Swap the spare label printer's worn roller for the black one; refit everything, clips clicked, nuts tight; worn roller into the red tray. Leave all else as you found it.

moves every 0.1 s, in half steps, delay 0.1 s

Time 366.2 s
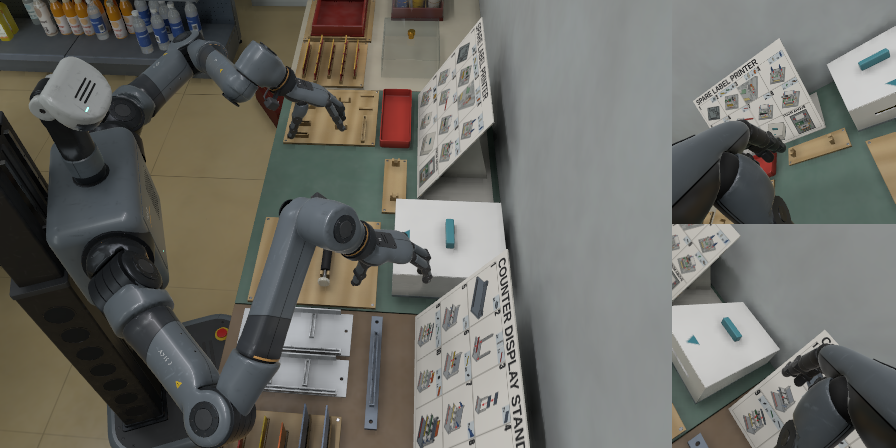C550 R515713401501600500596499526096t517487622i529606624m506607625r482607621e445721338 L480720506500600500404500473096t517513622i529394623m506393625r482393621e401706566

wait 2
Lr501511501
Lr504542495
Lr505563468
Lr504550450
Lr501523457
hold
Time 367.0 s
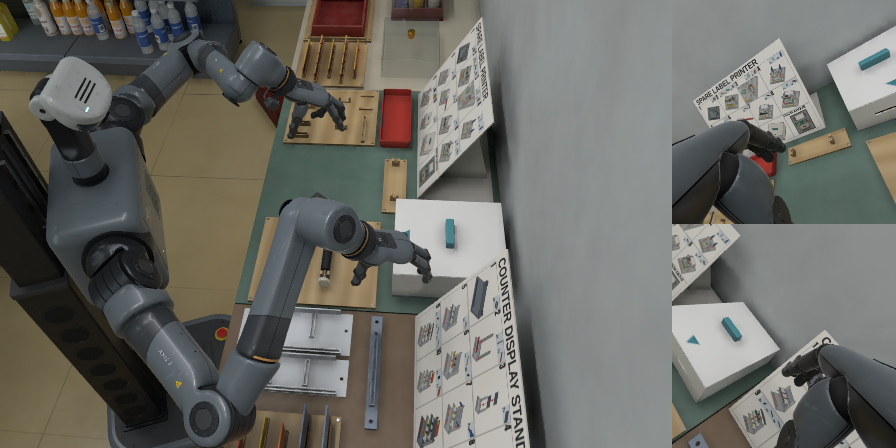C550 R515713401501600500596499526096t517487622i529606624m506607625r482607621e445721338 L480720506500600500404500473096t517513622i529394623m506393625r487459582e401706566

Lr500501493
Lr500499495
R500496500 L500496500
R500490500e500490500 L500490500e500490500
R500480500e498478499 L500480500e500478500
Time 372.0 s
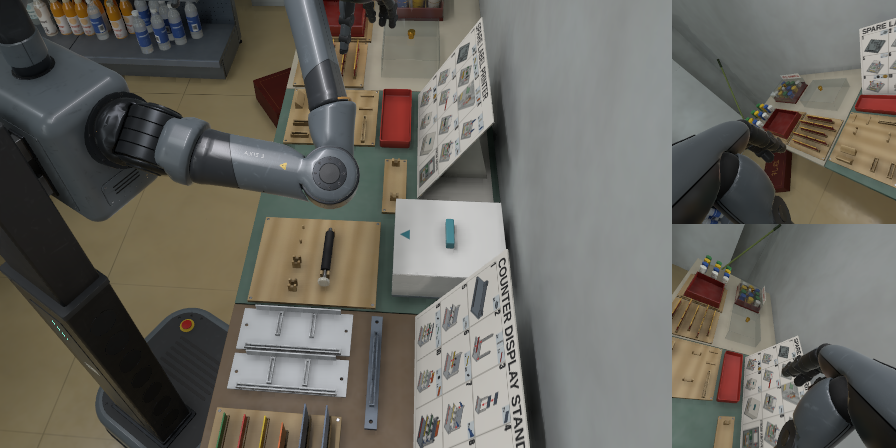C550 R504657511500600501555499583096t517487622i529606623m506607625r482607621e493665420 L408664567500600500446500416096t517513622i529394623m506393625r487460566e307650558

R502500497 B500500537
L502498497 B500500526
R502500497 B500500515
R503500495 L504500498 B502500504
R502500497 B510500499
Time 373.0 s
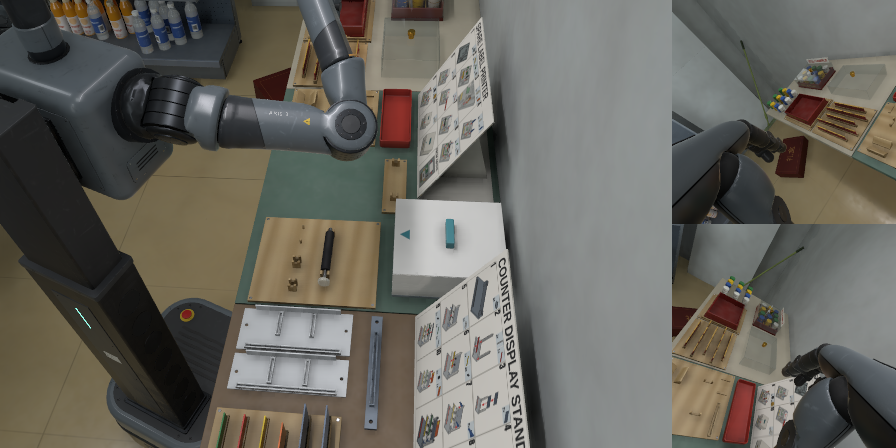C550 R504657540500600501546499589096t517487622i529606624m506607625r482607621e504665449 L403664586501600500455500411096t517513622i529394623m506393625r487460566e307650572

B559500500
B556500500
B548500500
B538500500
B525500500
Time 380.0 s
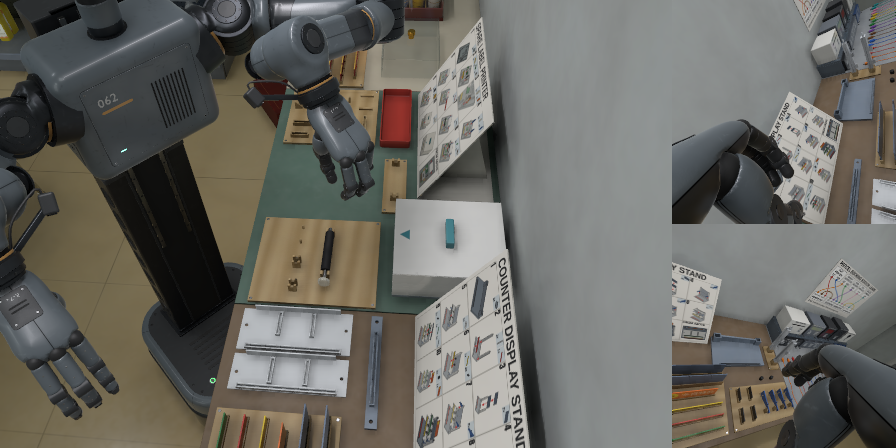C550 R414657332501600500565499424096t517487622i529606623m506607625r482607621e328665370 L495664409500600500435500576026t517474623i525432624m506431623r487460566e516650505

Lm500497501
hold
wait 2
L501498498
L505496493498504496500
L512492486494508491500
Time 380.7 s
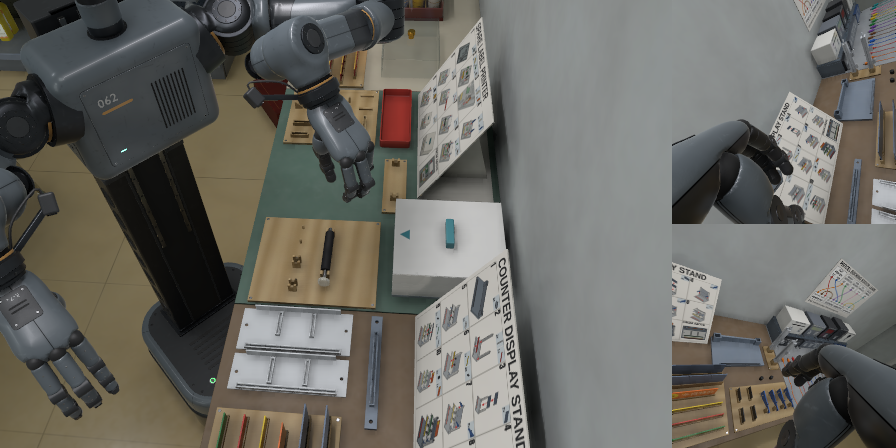C550 R414657332501600500565499424096t517487622i529606623m506607625r482607621e328665370 L496664408500600500435500576032t517478623i526429624m506428625r487460567e516650505

L516488480491512484500
L522482472488516479500e498492503
L527476468487518474500e502488508
L532470464485522465500e500486510
L536464459484528457500e499490509
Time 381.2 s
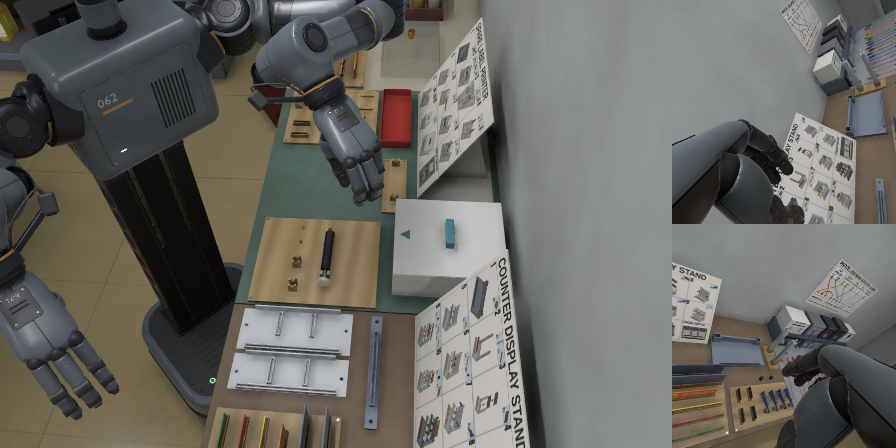C550 R414657332501600500565499424096t517487622i529606623m506607625r482607621e328664370 L502659401518598489448519583032t517478623i526429624m506428625r487460567e516648506

L537456457485532448500e499490509
L535450456486534439500e499486509
L532444457488536429500e501488513
L526442459493538419500e500484514
L518442464497540410500e496484512
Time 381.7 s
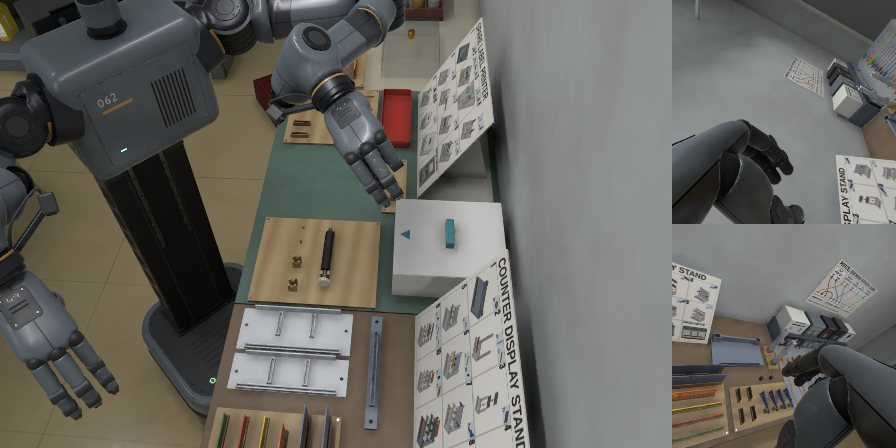C550 R414657332501600500565499424096t517487622i529606623m506607625r482607621e328665370 L513645388560573467495545589033t517478623i526429624m506428625r487460567e516644508

L507442466501542401500e497486515
L492452470506542392500e497488515
L479464474512542384500e497486518
L466480479517540378500e497486518
L457500485520538373500e496484517
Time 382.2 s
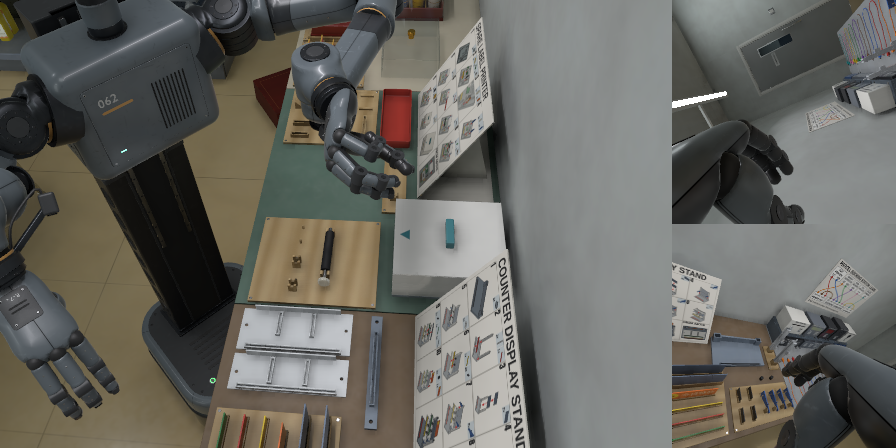C550 R414657332501600500565499424096t517487622i529606623m506607625r482607621e328664370 L512630379580501439560509579033t517478623i526429624m506428625r487460567e515640512

L452522489522536369500e496484517
L450548495526536367500e496484517
L456576501532538366500
L468604512536538367500
L483626525541540370500
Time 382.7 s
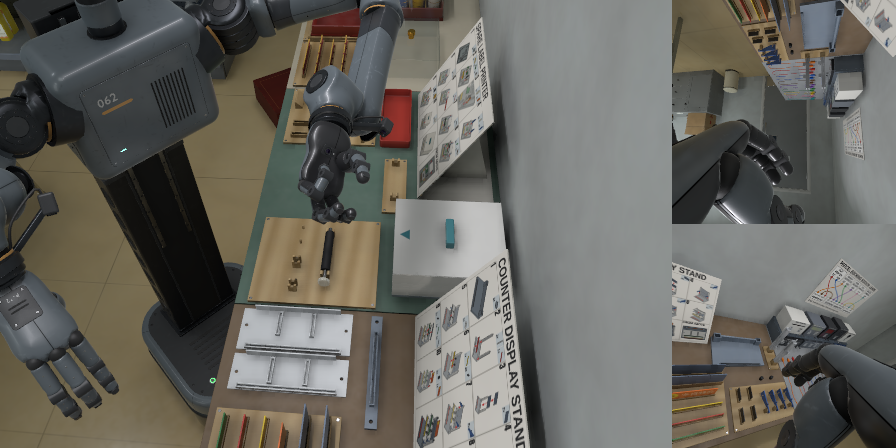C550 R414657332501600500565499424096t517487622i529606623m506607625r482607621e328664370 L497640377517453413536421550033t517478623i526429624m506428625r487460567e514636516

L504642537545540378500
L526652550549540383500
L549658566553540388500
L568650581558540399500
L585642595562538407500e494488513
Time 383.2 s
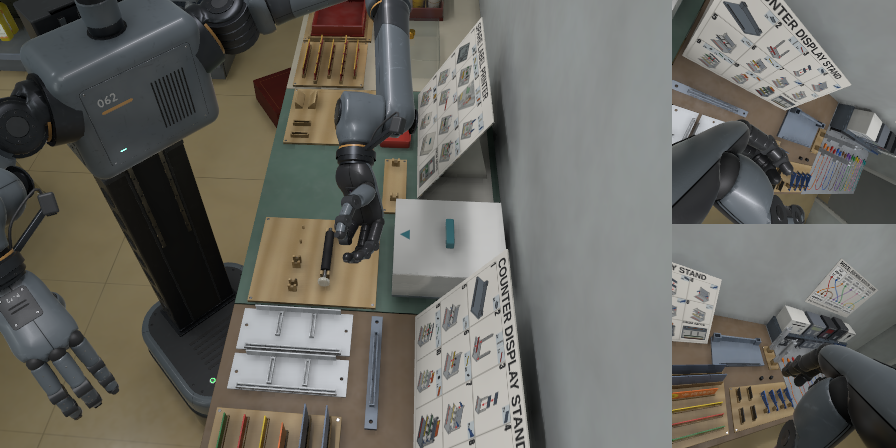C550 R414657332501600500565499424096t517487622i529606623m506607625r482607621e328664370 L501682390456513411447416514033t517478623i526429624m506428625r487460567e512633521

L595624602561534418500e493486510
L602604609561532426500e494488513
L603584611560528434500e495492511
L600566608559524443500e496492509
L594548604556520451500e497494505
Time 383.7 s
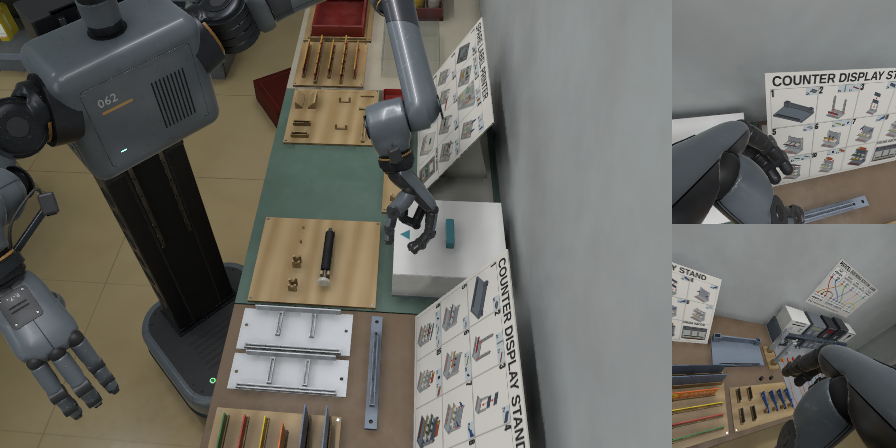C550 R414657332501600500565499424096t517487622i529606623m506607625r482607621e328665370 L528714420469582453406467504033t517478623i526429624m506428625r487460567e511631525

L583532594550516459500
L570520582542512468500
L557512569537510475500
L541506553528506481500
L527502535519504486500
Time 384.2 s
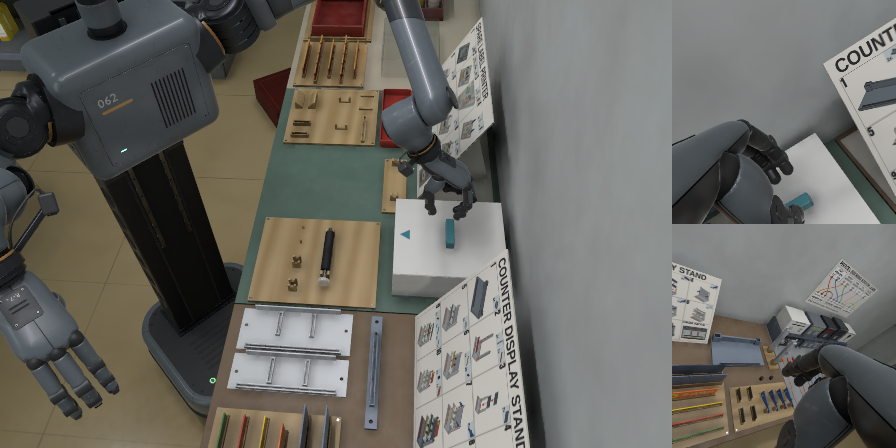C550 R414657332501600500565499424096t517487622i529606623m506607625r482607621e328665370 L549722444495600493400496509033t517478623i526429624m506428625r487460567e510630527

L515502520510502492500
L505500506
hold
L499500497500500500500
hold
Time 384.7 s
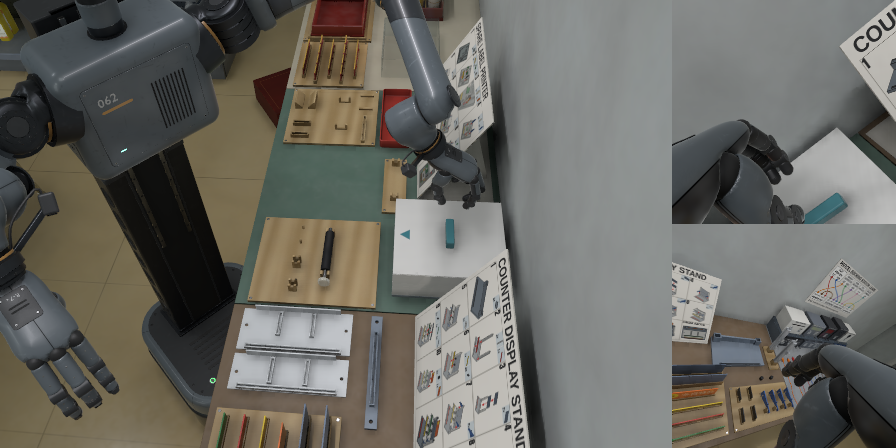C550 R414657332501600500565499424096t517487622i529606623m506607625r482607621e328665370 L552722448500600500401500510033t517478623i526429624m506428625r487460567e510630527

L500504500
L500524500
L502550501
L502578501e515518464
L502592501
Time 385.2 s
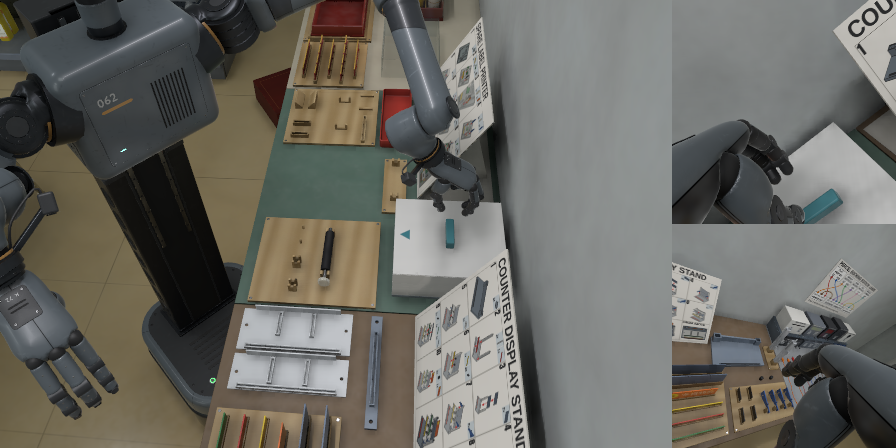C550 R414657333501600500565499424096t517487622i529606623m506607625r482607621e328665370 L552732448500600500401500510033t517478623i526429624m506428625r487460567e512633523

L502588501
L501574503501500498500
L499550502
L499532502500500500500
L499514502
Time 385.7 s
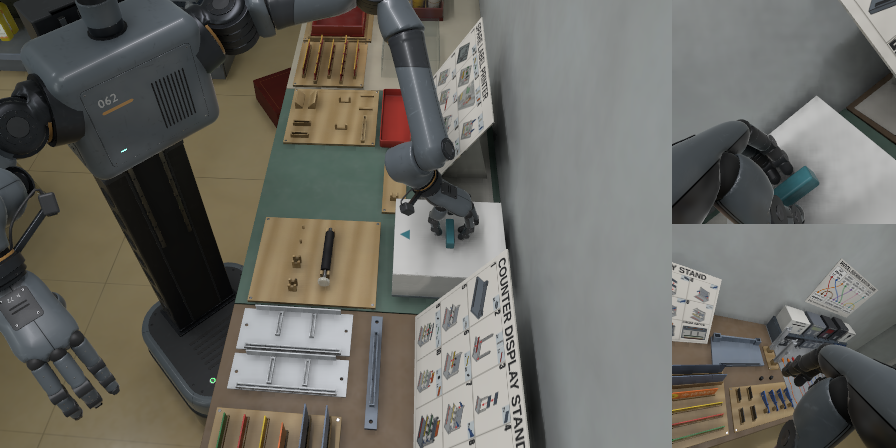C550 R414657332501600500565499424096t517487622i529606623m506607625r482607621e328665370 L553749448500600500401500510033t517478623i526429624m506428625r487460567e515640515

L498504499
hold
L500504500t500501501
Lt501498501i500501501m500503500
Lt501496500i500504500m500505500
Lt501495500i500505500m500505500
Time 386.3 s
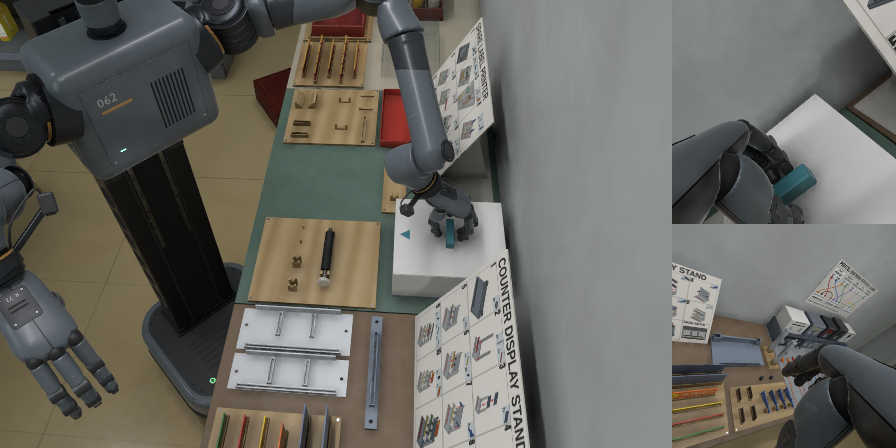C550 R414657333501600500565499424096t517487622i529606623m506607625r482607621e328665370 L553749448500600500401500510030t516477624i526429625m506431625r487460567e515640515

Lt500495500i499506500m500505500
Lt500495500i500505500m500505500
Lt501495500i500505500m500505500
Lt501494500i499506500m500501500
Lt501493500i500501500
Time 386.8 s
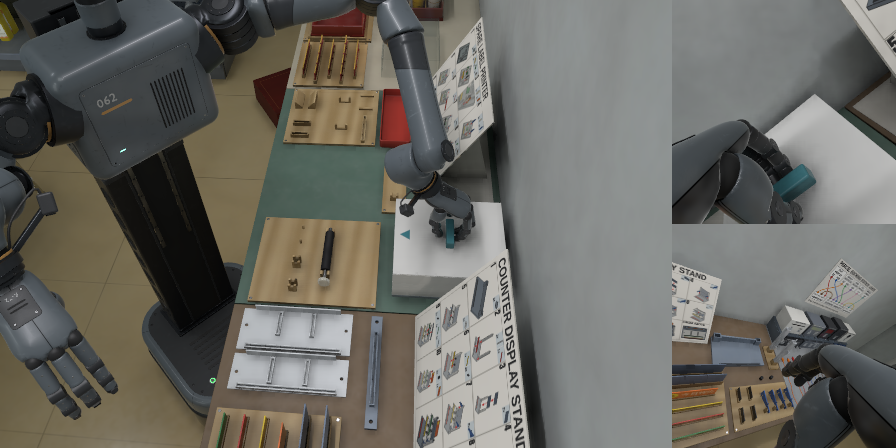C550 R414657332501600500565499424096t517487622i529606623m506607625r482607621e328665370 L552749448500600500401500510020t516473624i525437625m506436625r487460567e515640515

Lt501493499
Lt500493499
Lt500493499
Lt500498499i500502499m500502499
Lt502486495i499509497m500508496r500500499
Lt504472489i499516495m500515494r500500497
L501502503t505463482i498520492m500518491
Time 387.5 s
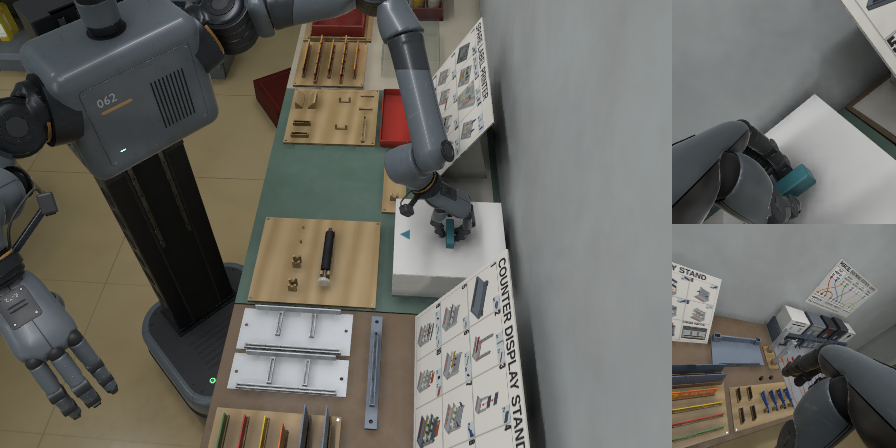C550 R414657332501600500565499424096t517487622i529606623m506607625r482607621e328665370 L552749448500600500401500510013t517467623i525437624m506437624r487460566e515640515

L500492500m500517492r500500497
L500476500r500500497
L501452498m500517492r500500497
L498436499r500500497
L497424501
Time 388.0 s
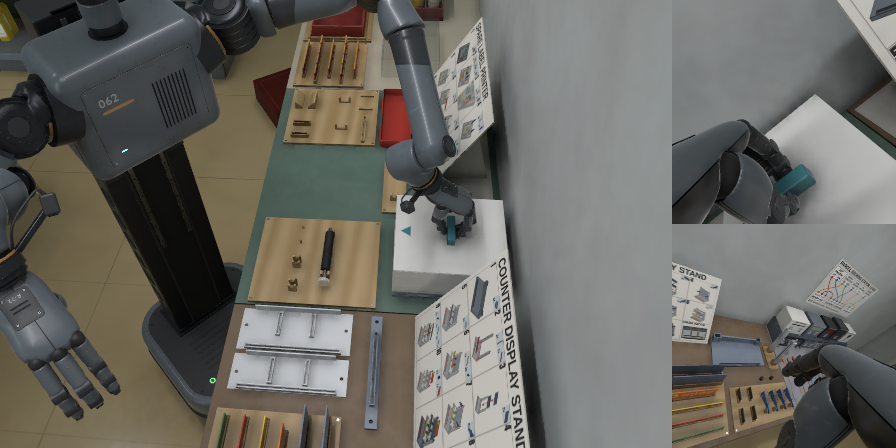C550 R415657332501600500565499424096t517487622i529606623m506607625r482607621e328665370 L553743448500600500401500510011t516466623i525438624m506437624r487460561e514636519

L496422499r500499497
L483432500
L462448503
L427472508r500499499
L397488512e490486518
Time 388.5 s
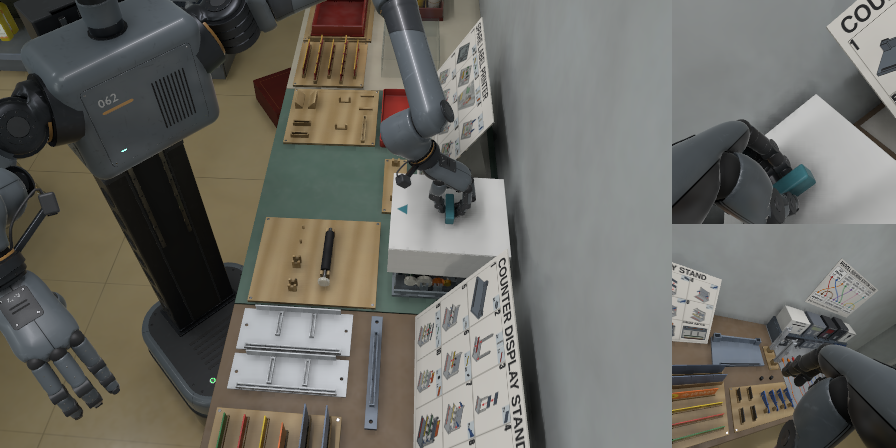C550 R415657332501600500565499424096t517487622i529606623m506607625r482607621e328665370 L547727449500600500401500510011t516466623i525438624m506437624r487459558e510631527

L388496515500492500500
L393498521500482500500
L412502536502458501500
L431504554502432501500
L444506566502414501500
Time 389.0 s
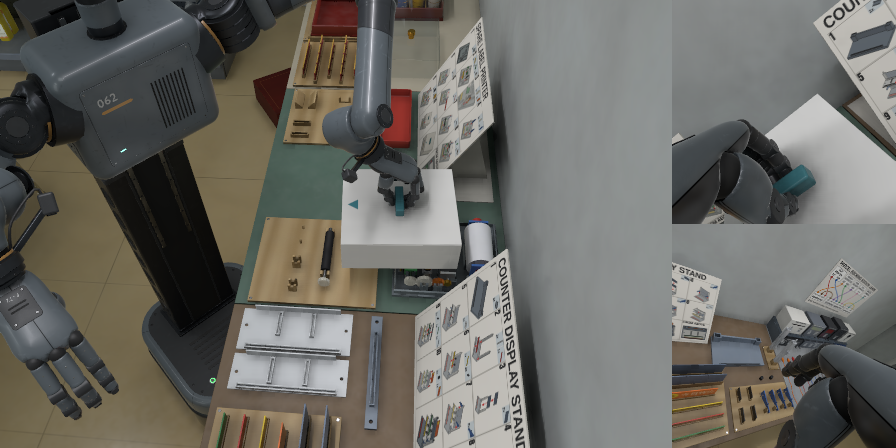C550 R414657332501600500565499424096t517487622i529606623m506607625r482607621e328664370 L520726456500600500401500488011t515466623i525438624m506437624r487458557e510630526

L454506570502404501500e509508472
L456506574502400501500t507465483m500518491r500499499
L456504574503396499500
L455504576503396499500
L456504574502398501500
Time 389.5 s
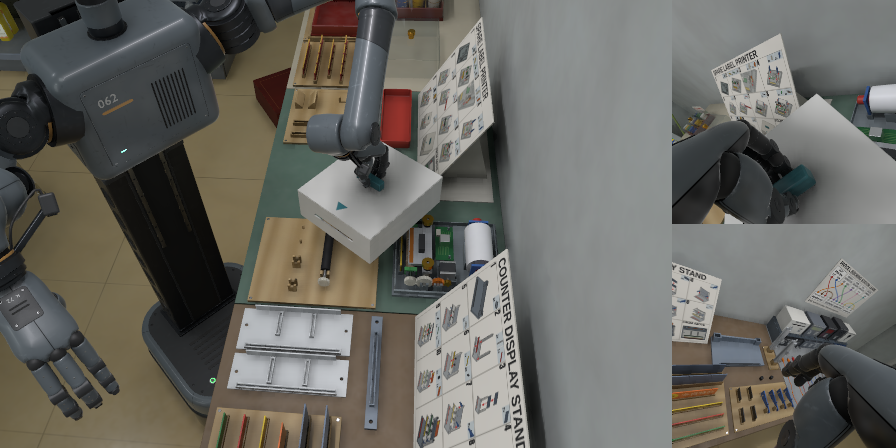C550 R414657332501600500565499424096t517487622i529606623m506607625r482607621e328665370 L508728475500600500447500415011t516466623i525438624m506437624r486457556e511633525

L458504575502398501500
L456504577502398501500
L455504576500398500500
L455504576500398500500
L455504576502396501500
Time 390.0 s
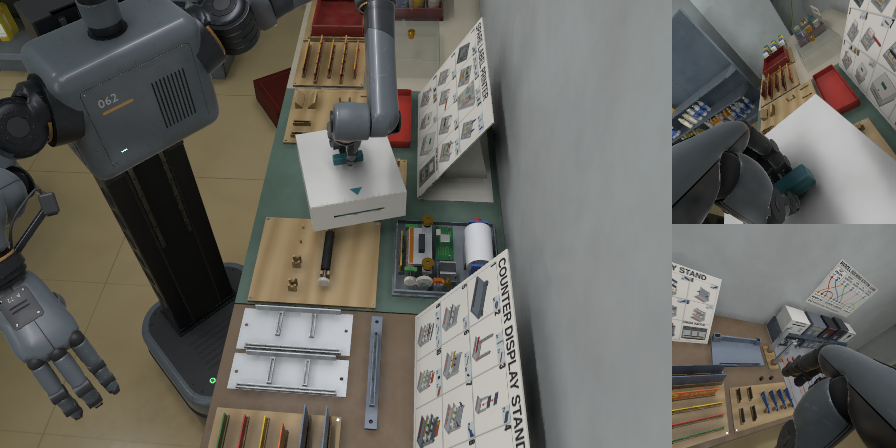C550 R415657332501600500565499424096t517487622i529606623m506607625r482607621e328665370 L496729495501600499537499407011t516466623i525438624m506437624r486457556e503633543

L455504576501396503500
L455506576500398500500e406476586
L457508572500402500500e398478578
L465524554499422502500e428486548
L477544537500448500500e475490512
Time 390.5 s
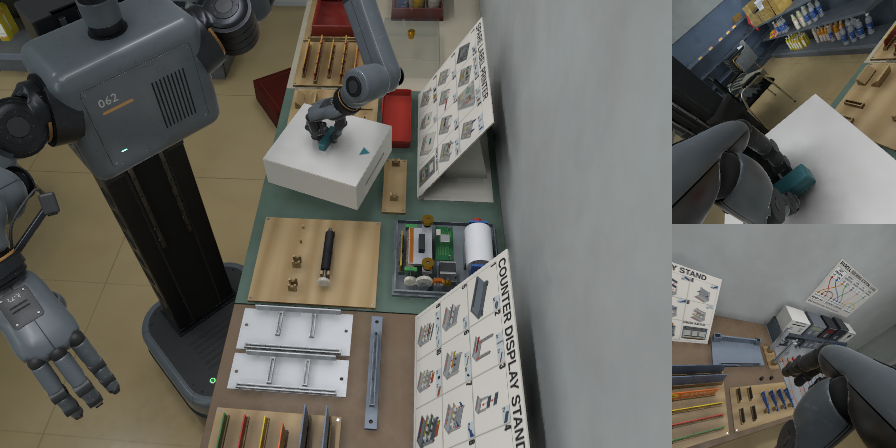C550 R415657333501600500565499424096t517487622i529606623m506607625r482607621e328665370 L485732514500600499596500473011t516466623i525438624m506438624r486457556e481627563

L489562519502474501500e523500484
L500568507e552512468
L502560501500500500500e553516466
L500546500e538520473
L497532501e525516481
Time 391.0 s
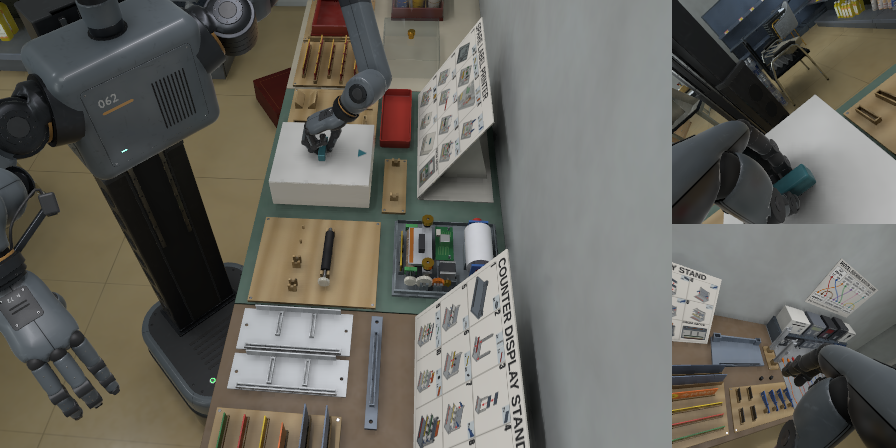C550 R415657332501600500565499424096t517487622i529606623m506607625r482607621e328665370 L483748517500600500599500489011t516466623i525438624m506438624r486457556e492630556

L496520502
L499508502
hold
L500502500
hold
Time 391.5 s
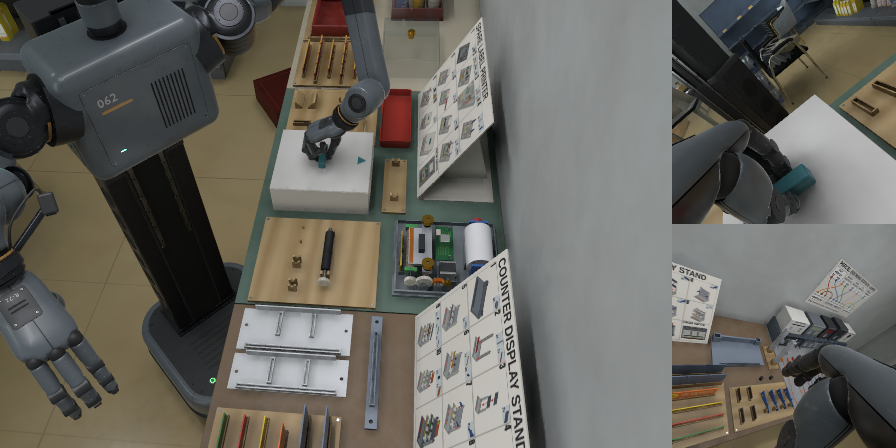C550 R414657332501600500565499424096t517487622i529606623m506607625r482607621e328665370 L482752518500600500599500489011t516466623i525438624m506438624r486457556e493631554

L500504500t505473488i499515495m500513494
L500502500t502490497i500505498m500505498
Lt500501500i500499500m500499500
Lt500501500i500499500m500499500
Lt500501500i500498500m500498500
Lt500502500i500498500m500498500
Lt500507500i501494500m500494500r500501502
L502500501t500513500i501490500m500492500r500501505
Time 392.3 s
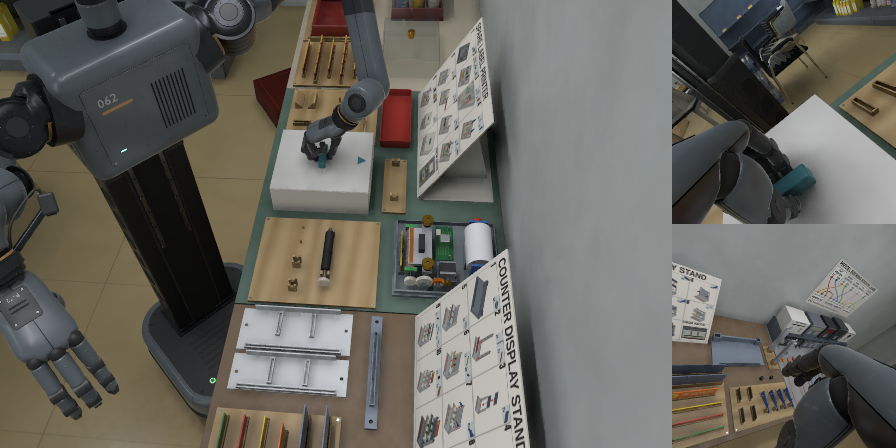C550 R414657332501600500565499424096t517487622i529606623m506607625r482607621e328665370 L482752518500600500599500489017t517468623i525435624m506434624r486457556e493631554

L502496501t500513500i501489500m500495500r500501505
L501476498t500510500i501494500r500501505
L503454492500504500500t500501500i500501500r500501505
L520452468500518500500t500498500i500504500r500501504
L541464441500534500500t500497500r500501503
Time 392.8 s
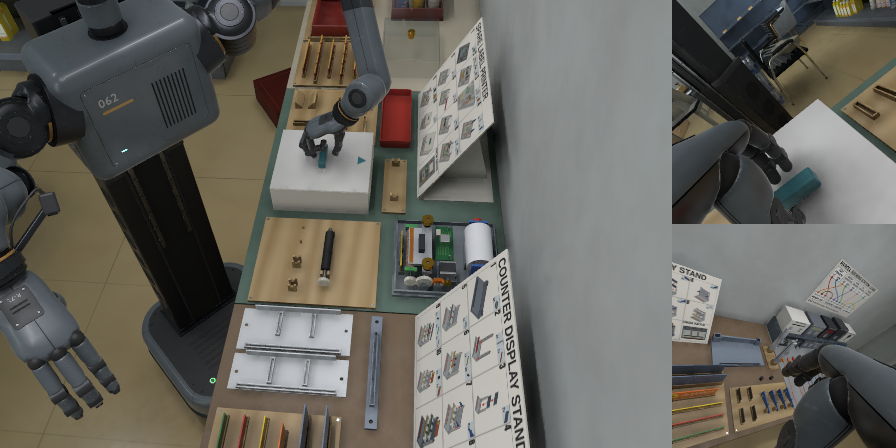C550 R415657333501600500565499424096t517487622i529606623m506607625r482607621e328665370 L483746516500600500599500487037t517481623i526426624m506428624r487459564e490629556

L559482414500550500500
L568496401500556500500
L573502395501562498500
L572502396499564497500e566536397
L568500399498566499500e555528389
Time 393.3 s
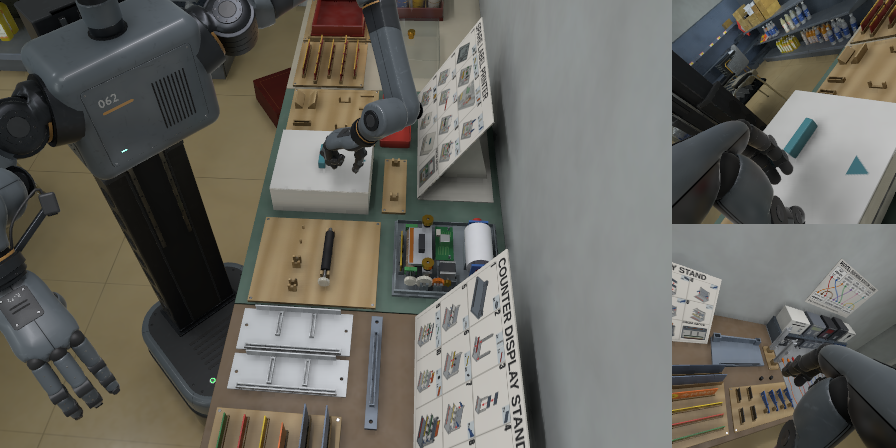C550 R415657332501600500565499424096t517487622i529606623m506607625r482607621e328665370 L500743492500600499581499441034t517479623i526428624m506428624r487460566e508639535

L568498399498572499500
L569500397497578498500
L571502398497580498500
L572502399497588498500
L571500401497596498500
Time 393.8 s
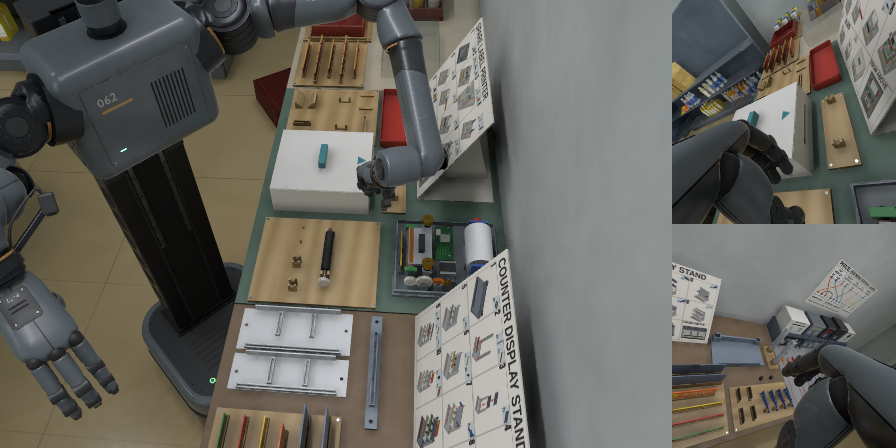C550 R414657332501600500565499424096t517487622i529606623m506607625r482607621e328664370 L519742465499600497524497403034t517479623i526428624m506428624r487460566e516645508

L565500406497602498500e498494426
L557500418497604498500e495484451
L552500429496608499500e496482471
L547502440497608501500
L537502453497608501500
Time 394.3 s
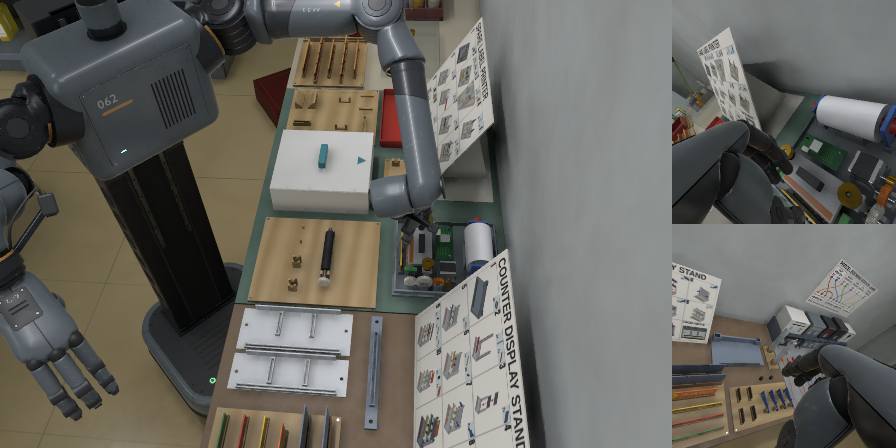C550 R414657332501600500565499424096t517487622i529606623m506607625r482607621e328664370 L534742441496600496434494425034t517479623i526428624m506428624r487460566e515642496

L529506464497602501500
L518520478499572502500
L507536493499538502500
L503530499497516501500
hold
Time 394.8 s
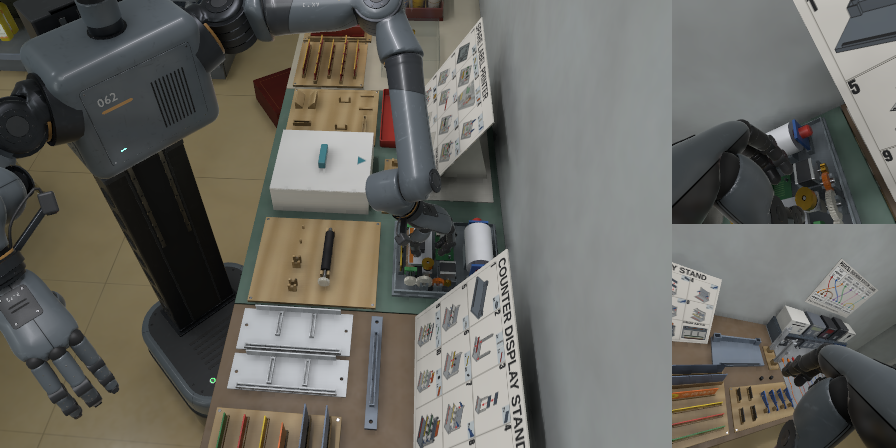C550 R414657333501600500565499424096t517487622i529606623m506607625r482607621e328664370 L540747434493600500402493480034t517479623i526428624m506428624r487460566e515642499

hold
hold
hold
hold
Le497488486
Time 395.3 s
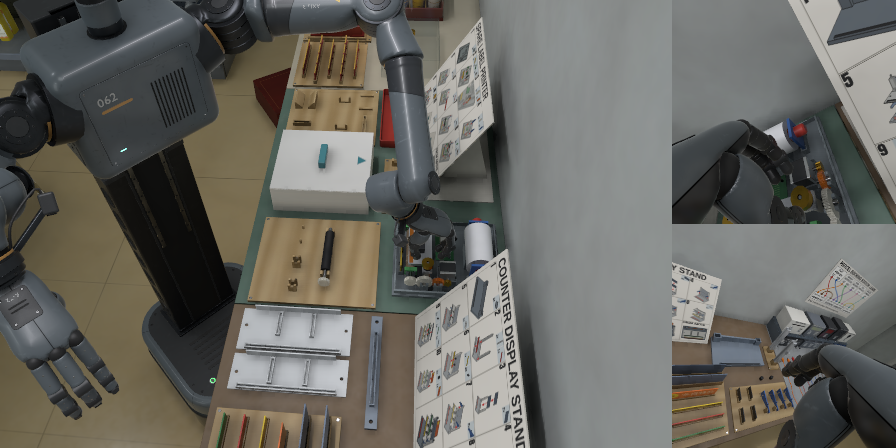C550 R414657332501600500565499424096t517487622i529606623m506607625r482607621e328664370 L539748434493600499402493481034t517479623i526428624m506428624r487460566e515642499

Le494472474
Le491466467
Le489468466
Le488468468
hold
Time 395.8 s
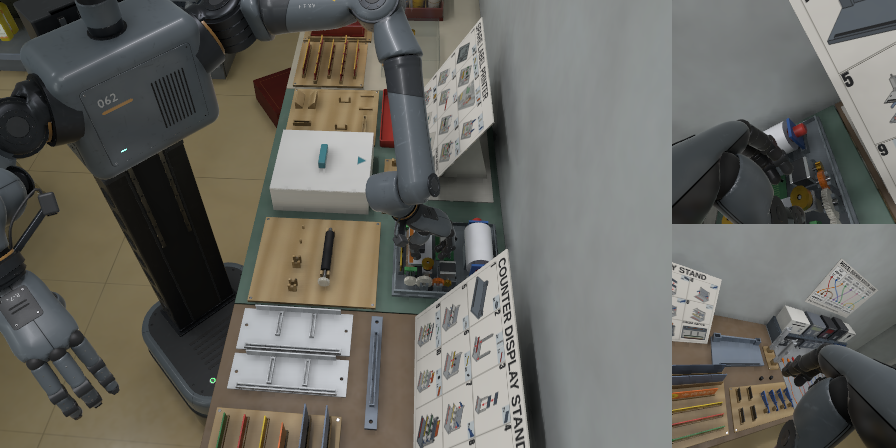C550 R414657332501600500565499424096t517487622i529606623m506607625r482607621e328665370 L540748434493600498402493481034t517479623i526428624m506428624r487460566e513634491

hold
hold
hold
hold
L499522502
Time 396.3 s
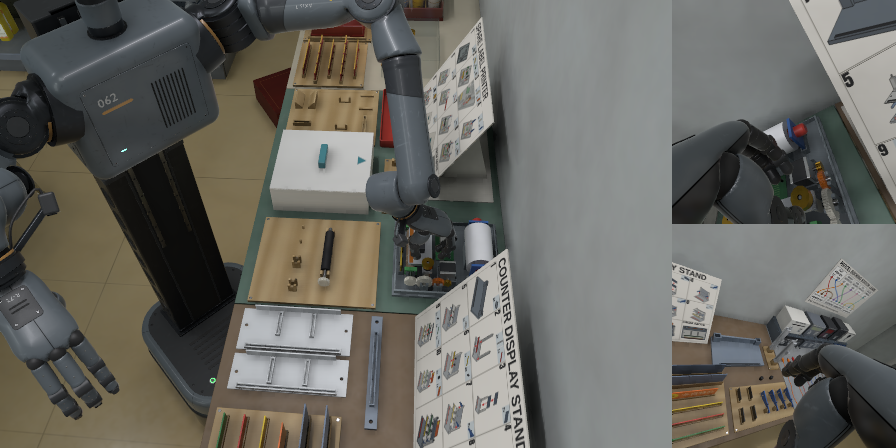C550 R414657332501600500565499424096t517487622i529606623m506607625r482607621e328665370 L540748434493600499402493481034t517479623i526428624m506428624r487460566e513633490

L499542502501498498500e504534491
L500544500e505538493
L502534501e503530492
L500518500e500512493
hold
